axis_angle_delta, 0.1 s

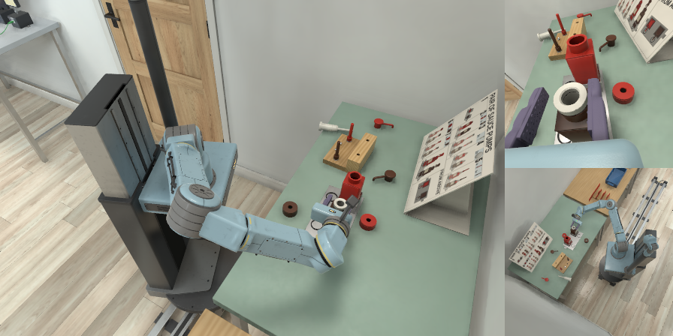R 577 -159 156, 36 91 -18, 93 -36 2, 49. Base. Camera 434 -776 925, -14 68 -72, 99 15 -4

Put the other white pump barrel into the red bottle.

position: 0.1 0.0 0.1; rotation: 0.37 -0.16 -0.92 0.1
base: 0.0 0.0 0.0
